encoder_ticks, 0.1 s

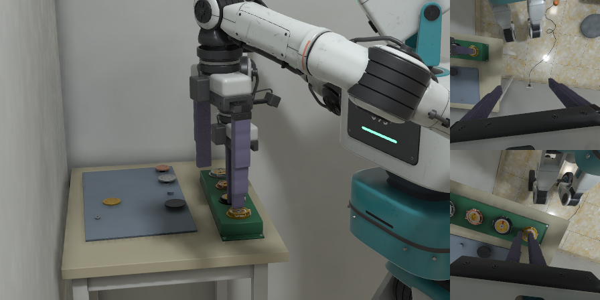R joints -35 120 44 137 -70 76 -111, 304 -250 859, 0 0 -100, 10 100 0, 17. L joints 117 6 -88 73 -65 102 -109, 440 -16 1013, 0 0 -100, 0 100 0, 128. Torso joints 233. Base. Camera 902 1015 1414, -39 -87 -31, -91 42 -1
1646,3409,2547,3605,1253,2912,785,17,3381,2115,1051,2880,1306,3210,803,128,233,0,0,2048

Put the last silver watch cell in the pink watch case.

1646,3407,2540,3553,1259,2927,755,20,3380,2115,1050,2879,1306,3210,803,128,233,0,0,2048
